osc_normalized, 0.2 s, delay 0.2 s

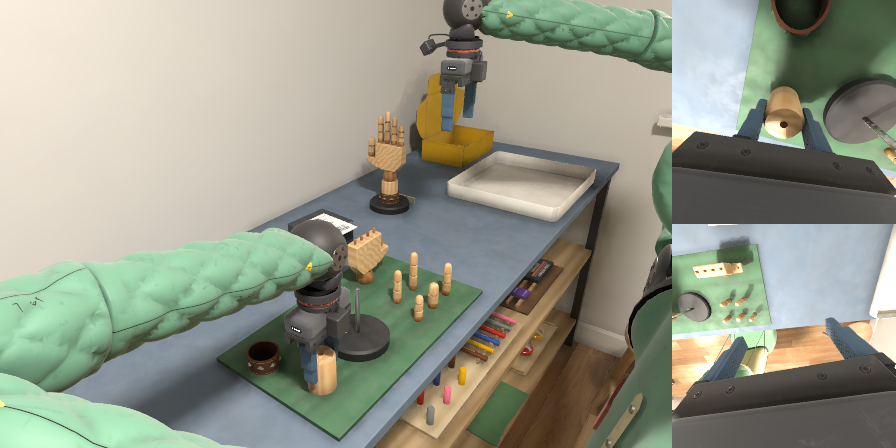R 526 -492 341, 0 0 -100, 0 -100 0, 110. L 547 -6 52, 0 0 -100, 0 -100 0, 46. Camera 180 493 603, 50 -75 -44, -84 -54 -3

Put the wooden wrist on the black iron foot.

[0.003, -0.001, -0.002, 0.000, 0.000, 0.000, -1.00, -0.006, -0.007, 0.108, 0.000, 0.000, 0.000, 0.34]
